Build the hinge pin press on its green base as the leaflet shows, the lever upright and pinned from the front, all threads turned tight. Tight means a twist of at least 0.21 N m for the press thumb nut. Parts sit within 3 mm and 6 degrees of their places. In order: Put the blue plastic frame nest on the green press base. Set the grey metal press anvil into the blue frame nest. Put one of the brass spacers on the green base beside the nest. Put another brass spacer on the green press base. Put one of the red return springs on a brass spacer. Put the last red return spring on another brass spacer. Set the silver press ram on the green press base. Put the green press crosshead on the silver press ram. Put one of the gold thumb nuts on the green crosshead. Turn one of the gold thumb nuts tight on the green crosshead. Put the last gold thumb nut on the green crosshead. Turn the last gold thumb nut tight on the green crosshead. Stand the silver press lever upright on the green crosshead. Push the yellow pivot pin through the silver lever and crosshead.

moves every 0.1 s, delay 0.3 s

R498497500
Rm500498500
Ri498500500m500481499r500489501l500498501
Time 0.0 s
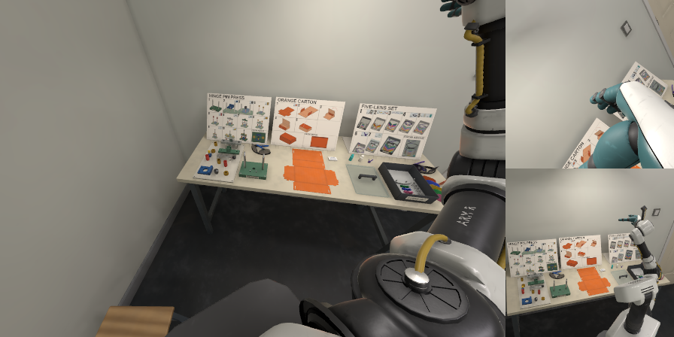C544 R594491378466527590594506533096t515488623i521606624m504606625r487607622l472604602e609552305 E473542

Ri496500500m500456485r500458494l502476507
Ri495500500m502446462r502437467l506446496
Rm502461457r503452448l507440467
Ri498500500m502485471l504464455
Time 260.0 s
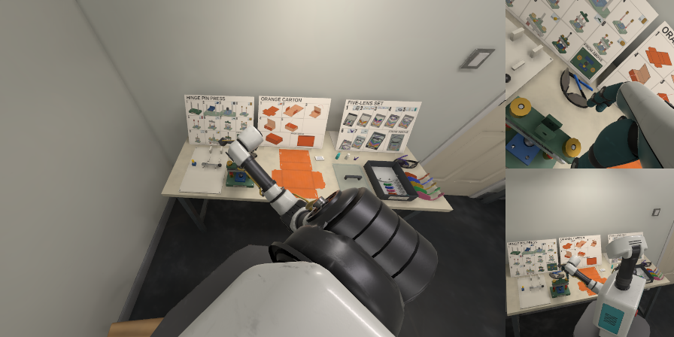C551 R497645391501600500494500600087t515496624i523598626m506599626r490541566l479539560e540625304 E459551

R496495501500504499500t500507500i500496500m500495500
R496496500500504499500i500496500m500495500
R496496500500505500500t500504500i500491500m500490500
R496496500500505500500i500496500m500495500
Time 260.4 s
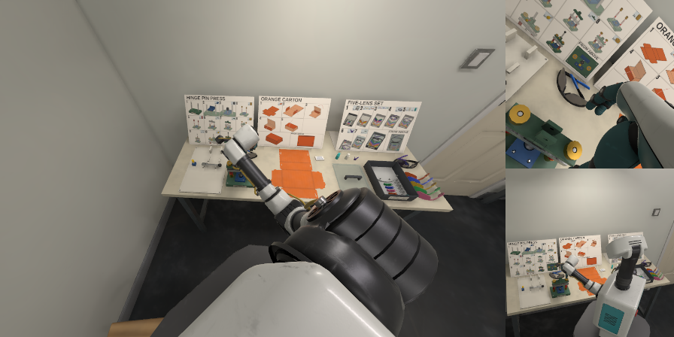C551 R495644391501600500501500600076t515502625i523592626m506593625r490541566l478539560e535625304 E459551

R497496500500504500500t500508500i500492500m500495500
R497496500500504499500t500509500i500496500m500495500
R496495501501505499500t500508500i500491500m500494500
R496495500501505500500t500503500i500495500m500495500
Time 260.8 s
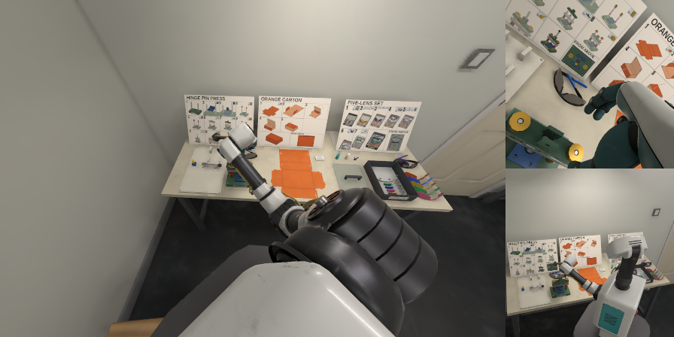C551 R494643392502600499508501600062t515507625i523584626m506584626r490541566l478539560e531625305 E459551

R496496500500504500500t500508500i500495500m500495500
R497496500500504500500t500503500i500494500m500494500
R497496500500504499500t500508500m500494500
R496496500500505499500t500505500i500494500m500494500
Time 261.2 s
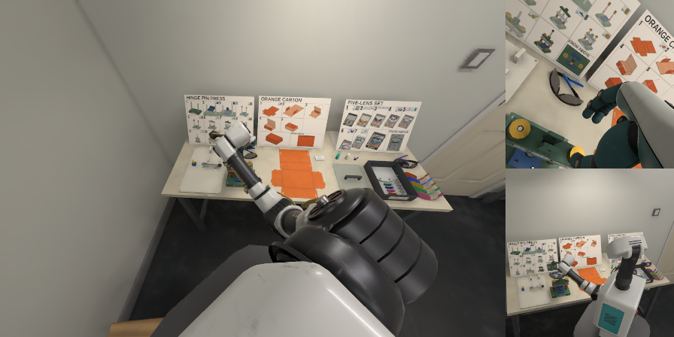C551 R492642393502600500514500599046t515516625i523576626m506578626r490541566l478539560e527624305 E459551

R496496500500505500500t500505500i500495500m500494500
R495495501500506500500t500504499i500497499m500498499
R495495501500507499500t501515496i499492498m500493497r500500498l501500498
R495495500500506499500t500506499i500497499m500497499r500499500l501500500
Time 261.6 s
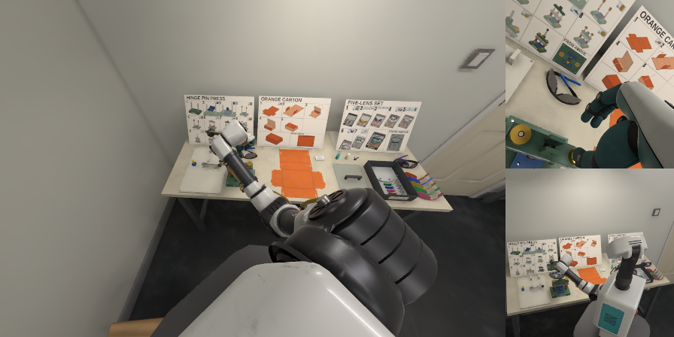C551 R491641393503600499521500598032t515523625i523570626m506571626r490541566l478539560e523624306 E459551

R497496499500504500500t501511497i500494499m500494499r500500498l500500498
Rt500493502i501504501m500502502r500500501l500500501
hold
R500498499t499492502r500500502
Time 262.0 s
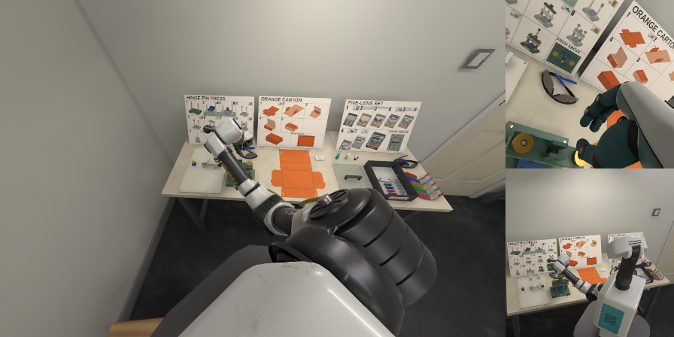C551 R489640394503600499529500596014t515534622i523562624m506564624r490540565l479539559e518622307 E459551

hold
hold
hold
hold
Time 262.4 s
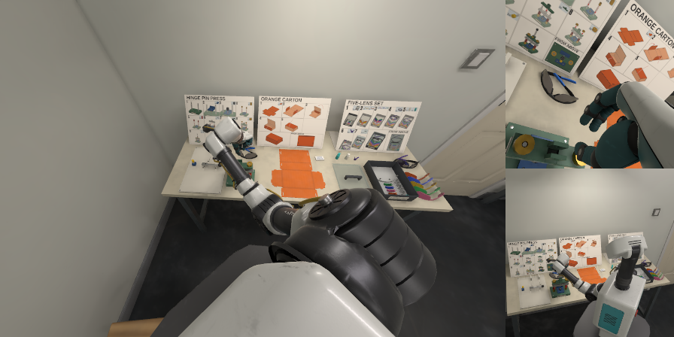C551 R489639394503600498531501595023t515528624i524566625m506566626r490540566l479539560e518622307 E459551

R500498498
hold
R501498498
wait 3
B503498505
B510492518
B520485535
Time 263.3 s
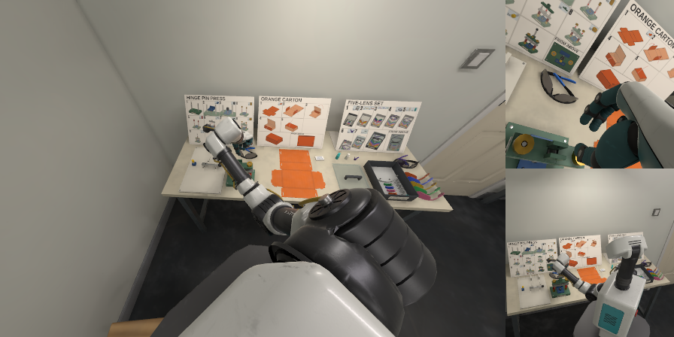C551 R489639394503600499531501595023t515528624i524566625m506566626r490540566l479539560e518622307 E459551

B528479550
B533476558
B534475560
B530478553
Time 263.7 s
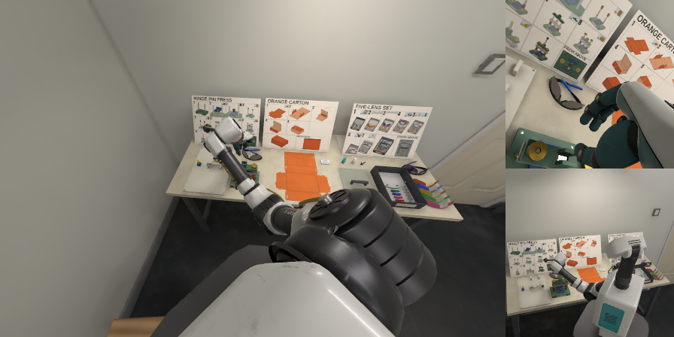C551 R489638395502600499530500595023t515528624i524566625m506566626r490540566l479539560e518622310 E459551

B523483541
B513491523
hold
hold
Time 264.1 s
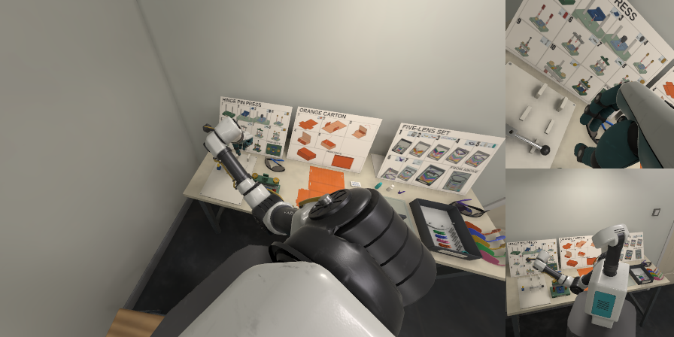C552 R489640393503600498531501595023t515528624i524566625m506566626r490540566l479539560e518622305 E459551

hold
hold
hold
hold
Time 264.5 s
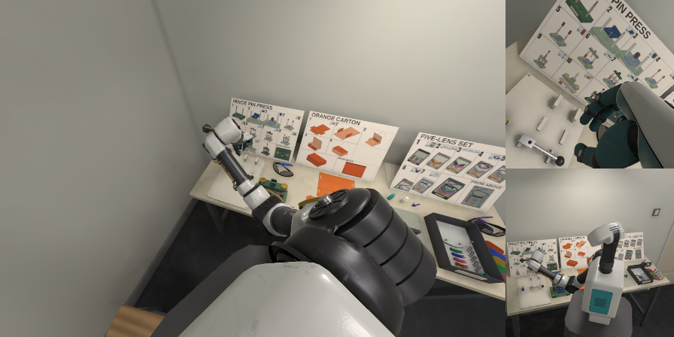C551 R489639392503600499531500595023t515528624i524566625m506566626r490540566l479539560e519622306 E459551

hold
hold
hold
hold
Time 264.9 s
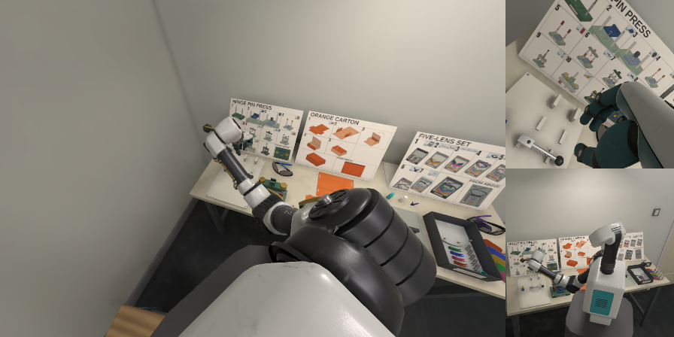C551 R489640394503600498531501595023t515528624i524566625m506566626r490540566l479539560e518622307 E459551

R500506499
R500515499
R500526499
R500534498
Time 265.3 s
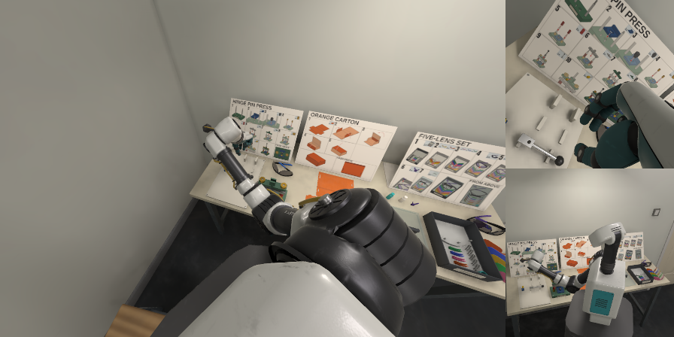C551 R489639394503600499531500595023t515528624i524566625m506566626r490540566l479539560e518622307 E459551

R500541498
R500544498
R500544498
R500540498501500500500
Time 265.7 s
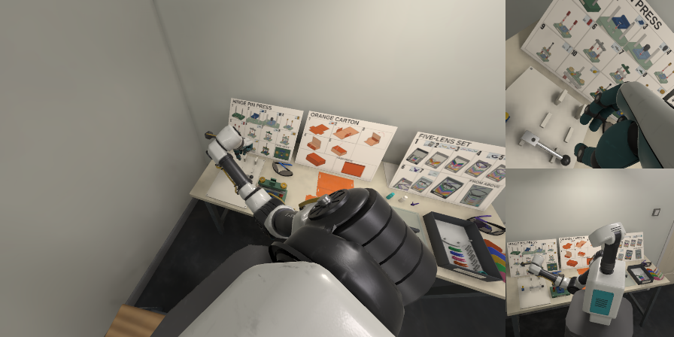C551 R489650394503600498531501595023t515528624i524566625m506566626r490540566l479539560e520624304 E459551

R501531498
R500522498
R500514499
R500508499
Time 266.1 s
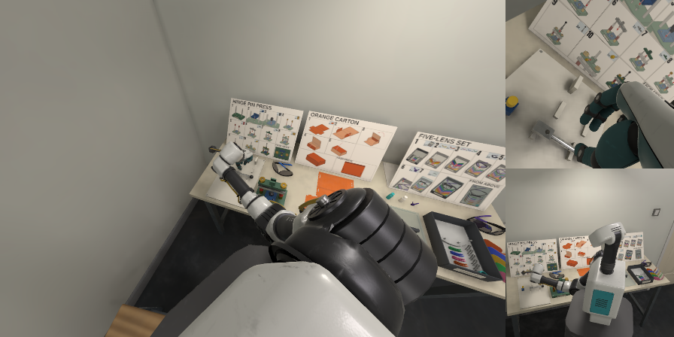C551 R489668394503600498531501595023t515528624i524566625m506566626r490540566l479539560e520626301 E459551

hold
hold
hold
R500505499500502500500
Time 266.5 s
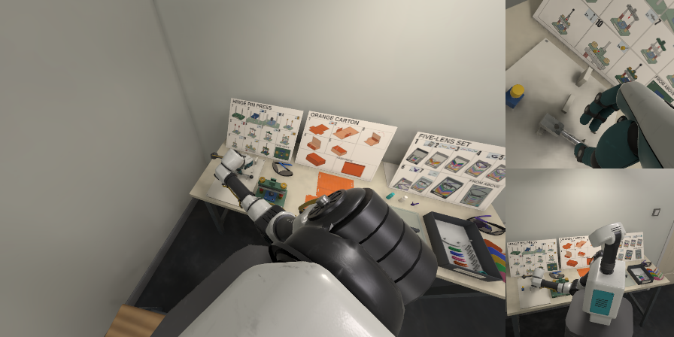C551 R489676394503600499531500595023t515528624i524566625m506566626r490540566l479539560e520626300 E459551

R500512500500503499500
R500514500
R500513499500501500500
R500510498
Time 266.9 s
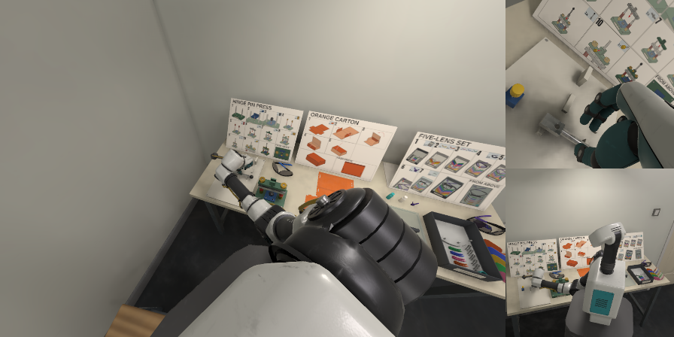C551 R489677394503600499532500595023t515528624i524566625m506566626r490540566l479539560e520626300 E459551

R500507498
R500503499
hold
hold
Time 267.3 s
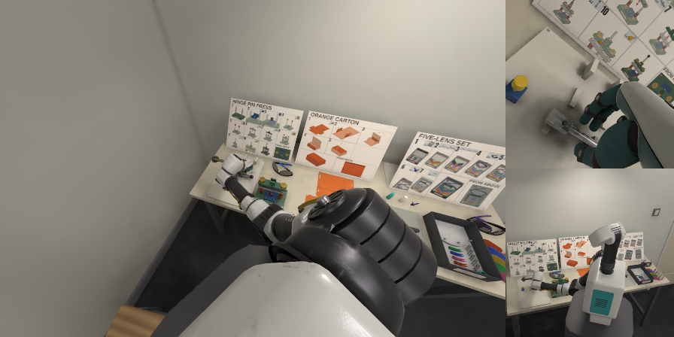C551 R490683394504600498534500594023t515528624i524566625m506566626r490540566l479539560e519625301 E459551

Rt500505500i500496500m500495500
hold
Rt500505500i500495500m500494500
Rt500504500i500495500m500494500
Rt500504500i500495500m500494500
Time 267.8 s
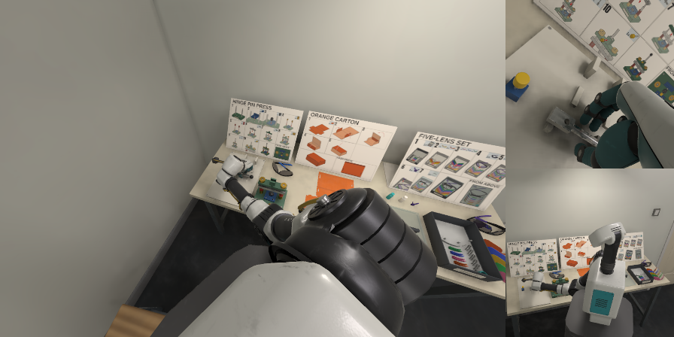C551 R490685394503600499533500594021t515529624i524565625m506565626r490540566l479539560e518625301 E459551

Rt500504500i500495500m500494500
Rt500499500i500495500m500499499
Ri500495500
Rt501508498i499498499m500495498
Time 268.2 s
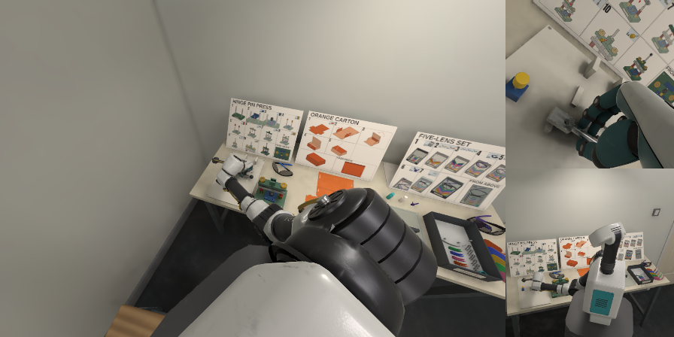C551 R490685394504600499534500594008t515534625i524559625m506557626r490540566l479539560e519625301 E459551

Rt502518495i498496498m500491497r500500497l500500498
Rt503525491i498492496m499488495
Rt502524490i498489495r500500497l501500497
Rm499487493r500500497
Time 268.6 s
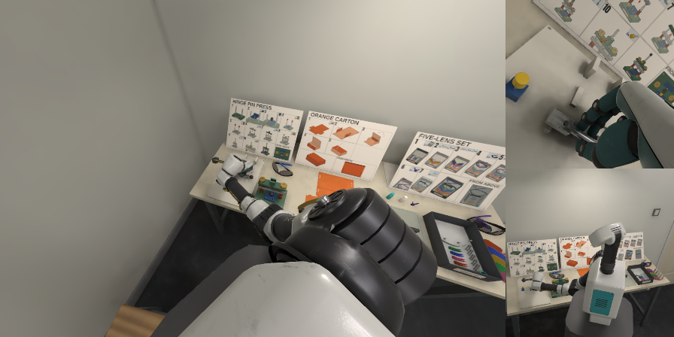C551 R490684394504600499534500594007t515533625i524555626m506556625r490540566l479539560e519625301 E459551

Rt502523491r500500497l501501498
Rr500500497l500500498
hold
Rr500501497l500500498
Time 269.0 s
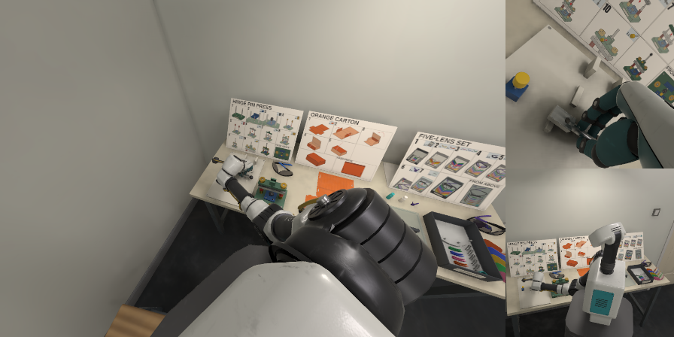C551 R490685394504600499533500594004t515537624i524556625m505555626r490540562l479539556e519625301 E459551

hold
Rt501512496i499495498m500493497r500500499
Rt500501500i500500501m500499500r500499502l500500501
Rt500498500i500502500m500502500
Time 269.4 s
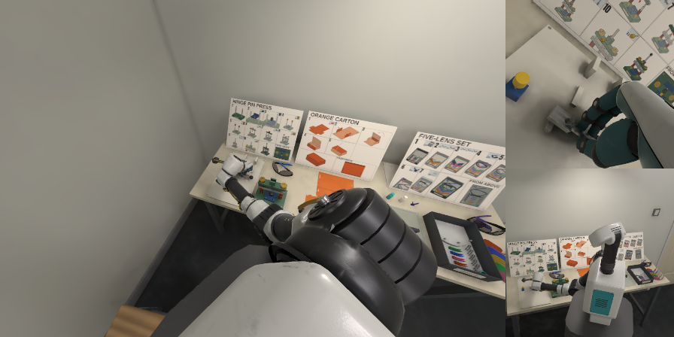C551 R490685394504600499533500594004t515536624i524556625m505555625r490541559l479540554e519625301 E459551

Rt500496500i500504500m500504500r500500501
Rt500495499i500506499m500507499r500500502l500500502
Ri500504500r500500503l501499502
Rt500499500r500500504l501499504
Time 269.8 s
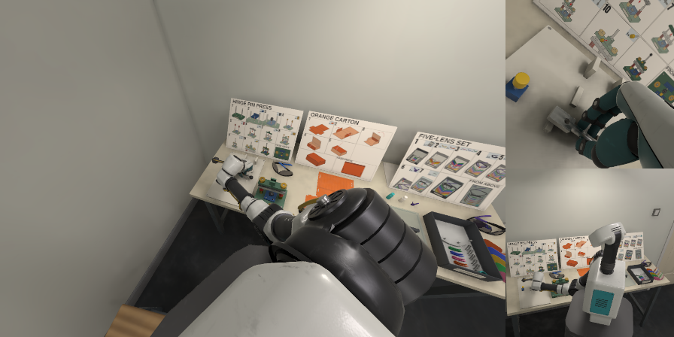C551 R490684394503600499533500594008t515534625i524557626m505557626r490540560l478540554e518625301 E459551

Rm501501500r500501503
Rt500501500m501500500r500500502
R500497499r500500502l500500501
R500496498t500505500i500495500m500495500l500500501
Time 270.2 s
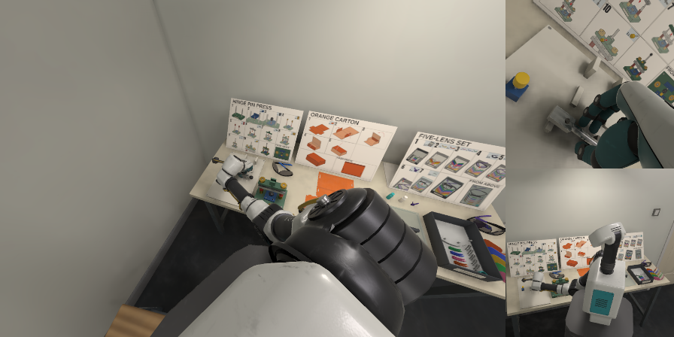C551 R490685394504600499534500594017t515530624i524562625m506563625r490540563l479539558e519625301 E459551

hold
Rt500504500i500494500m500495500
Rt500504500i500494500m500495500
Rt499500500i499499500m500495500
Rm500497500
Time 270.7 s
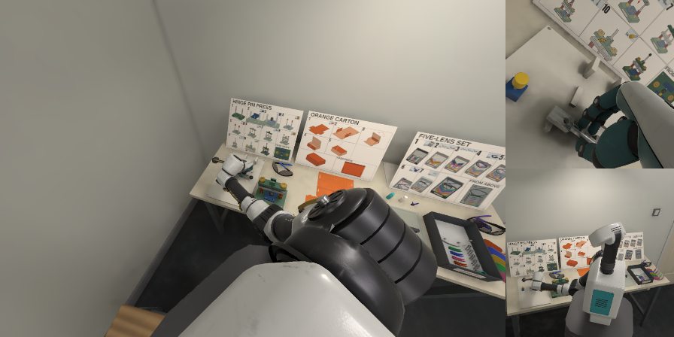C551 R490684394504600499534500594010t515534624i524559626m506559625r490540566l479539559e519625301 E459551

Rt501510497i499494498m500497498r500500499l500500499
Rt502519493i498489496m499494496r500500497l500500498
Rt503525490i498487495m499491494l501500497
Ri497488495r500500497
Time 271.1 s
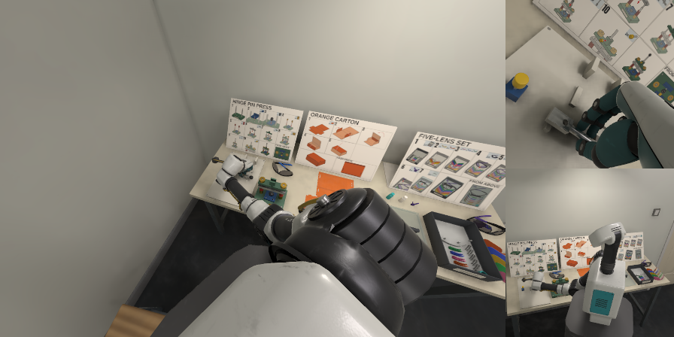C551 R490684394503600499534500594007t515534625i523556626m506555626r490540566l479539560e519625301 E459551

Rt503522491r500500497l501501497
hold
Rr499500497l500500498
Ri498487495l500500498
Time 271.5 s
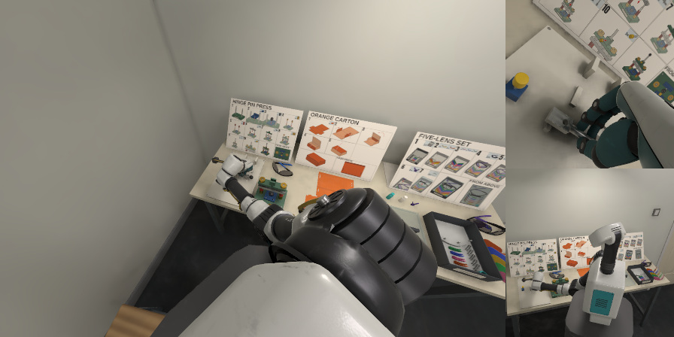C551 R490684394503600499534500594004t515536624i524555626m506555625r491540562l479539556e519625301 E459551

Rr500501497l500500498
hold
Rr500501498l500501498
Rt501511496i498494498m500495498r499500500l500501500
Rt499500500i499500500m500500501r500499501l500500501
